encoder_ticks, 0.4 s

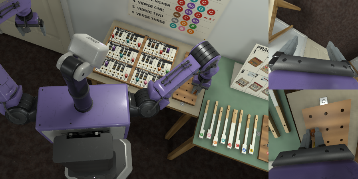R joints 149 43 -46 102 -2 -44 -13, 248 -593 42, -19 8 -98, 41 91 0, 16. L joints 151 25 16 97 -12 -74 40, 521 271 254, 0 0 -100, 0 100 0, 94. Torso joints 736. Base. Camera -269 -92 1290, 40 -11 -91, -8 -99 8
3740,2534,1520,3203,2025,1546,1905,16,3770,2327,2230,3149,1911,1203,2506,94,736,0,0,2048

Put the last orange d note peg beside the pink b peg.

3761,2516,1508,3215,2032,1531,1906,8,3770,2328,2230,3149,1910,1203,2506,94,736,0,0,2048
